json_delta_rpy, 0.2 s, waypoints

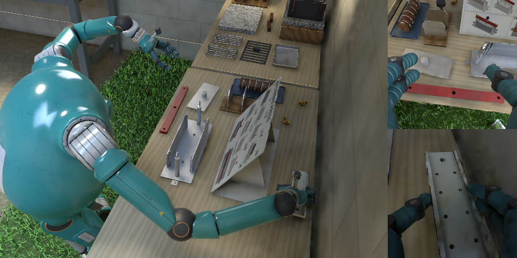R 646 -477 55, 73 39 -57, 56 -82 15, 49, tips 0 -34 146, 12 27 146, -12 36 147. L 486 184 244, 62 -49 -61, -63 -77 -2, 85, tips 0 51 145, 12 -50 147, -12 -50 147. Base. Camera -87 -1012 1066, 37 64 -67, 88 -48 3

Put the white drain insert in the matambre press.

{"right": {"position": {"x": -31.5, "y": -24.0, "z": 18.0}, "rotation": {"roll": -0.2, "pitch": 0.3, "yaw": 0.7}, "grip": 0.26, "thumb": {"thumb_x": 0.0, "thumb_y": 9.0, "thumb_z": -2.0}, "index": {"index_x": 0.0, "index_y": -3.0, "index_z": -1.0}, "middle": {"middle_x": 0.0, "middle_y": -12.0, "middle_z": -2.0}}, "left": {"position": {"x": -1.1, "y": 0.6, "z": 0.1}, "grip": 0.68, "thumb": {"thumb_x": 0.0, "thumb_y": 0.1, "thumb_z": -0.2}, "index": {"index_x": 0.0, "index_y": -0.5, "index_z": -0.2}, "middle": {"middle_x": 0.0, "middle_y": -0.5, "middle_z": -0.2}}, "base": {"forward": 0.2, "left": 0.6, "turn_left": 0.0}}
